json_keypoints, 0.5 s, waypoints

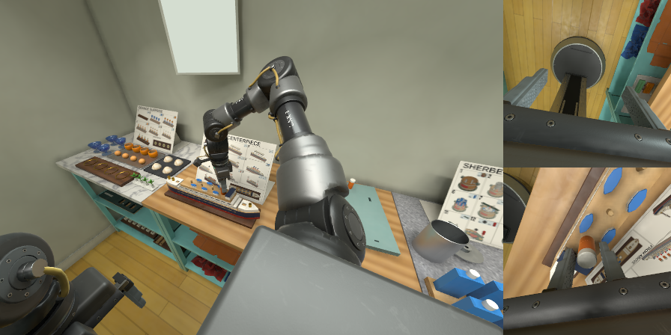R 448 -507 144, 0 0 -100, 75 -66 0, 36. L 316 -20 268, 0 0 -100, 0 -100 0, 110. Base. Head -63 35. Camera 90 -79 632, 37 -73 -58, -89 -45 0
{"right": {"points": [447.6, -506.9, 264.2, 427.0, -488.4, 144.1, 469.2, -525.5, 144.3]}, "left": {"points": [316.5, -20.5, 388.3, 316.5, -85.4, 268.3, 316.4, 44.6, 268.4]}, "base": [0.0, 0.0, 0.000], "head": [-1.099, 0.619]}

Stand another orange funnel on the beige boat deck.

{"right": {"points": [447.3, -506.9, 284.1, 426.8, -488.3, 163.9, 469.2, -525.6, 164.2]}, "left": {"points": [316.3, -20.4, 388.4, 316.4, -85.4, 268.4, 316.3, 44.6, 268.4]}, "base": [0.0, 0.2, 0.000]}
